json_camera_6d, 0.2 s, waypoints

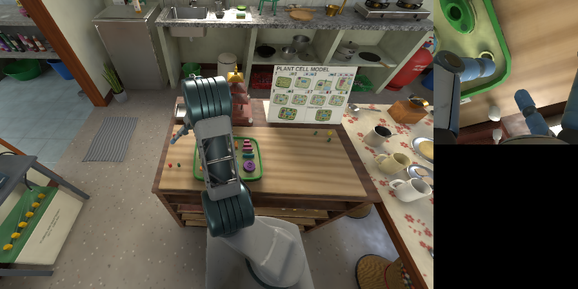R -93 -44 859, -1 57 82, -41 -75 52, 42, tips 0 -31 157, 124 0 138, 0 30 157, -124 0 138. Base. Camera 742, 0 -60 -80
{"arm": {"position": [-0.093, -0.044, 0.859], "rotation": [-0.914, 0.326, -0.242, -0.406, -0.754, 0.516], "gripper": 0.042, "thumb": [0.000, -0.031, 0.157], "index": [0.124, 0.000, 0.138], "middle": [0.000, 0.030, 0.157], "ring": [-0.124, 0.000, 0.138]}, "base": [0.000, 0.000, 0.000]}

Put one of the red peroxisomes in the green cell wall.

{"arm": {"position": [-0.147, -0.059, 0.872], "rotation": [-0.917, 0.317, -0.242, -0.399, -0.751, 0.527], "gripper": 0.042, "thumb": [0.000, -0.031, 0.157], "index": [0.124, 0.000, 0.139], "middle": [0.000, 0.031, 0.157], "ring": [-0.123, 0.000, 0.139]}, "base": [0.000, 0.000, 0.000]}
